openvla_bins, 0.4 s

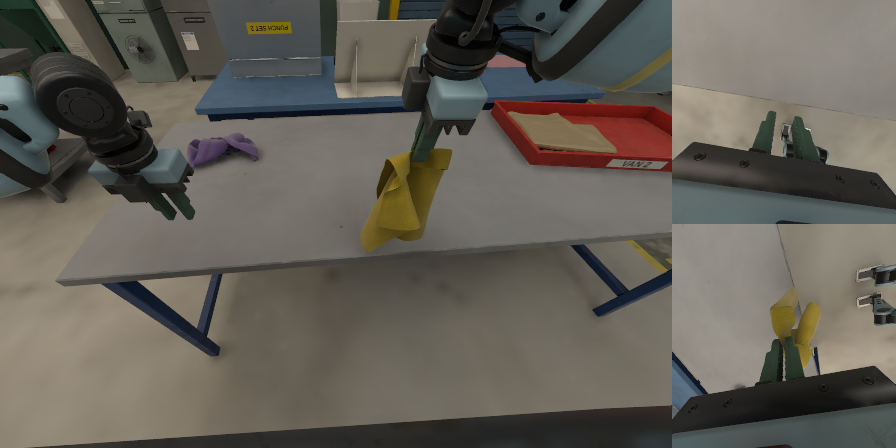R 128 -112 367, 0 51 86, 0 86 -51, 5. L -287 -22 439, 0 58 81, 100 -3 3, 24. Base. Head -3 48. Camera 483, 0 -67 -74

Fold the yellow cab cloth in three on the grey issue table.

130 126 130 125 145 151 11 128 128 128 128 128 128 55 128 128 128 128 128
